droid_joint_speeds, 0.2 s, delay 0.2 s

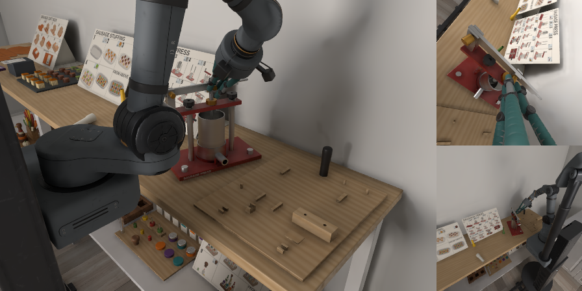R joints 52 -43 5 123 36 69 137, 483 32 241, 21 67 -71, 21 68 71, 17. Torso joints 766. Base. Camera -152 -612 546, 62 62 -47, 71 -71 0

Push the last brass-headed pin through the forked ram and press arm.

[0.00, 0.00, 0.01, -0.02, -0.02, 0.02, 0.00, 1.00, 0.000, 0.000, 0.000, 0.00]
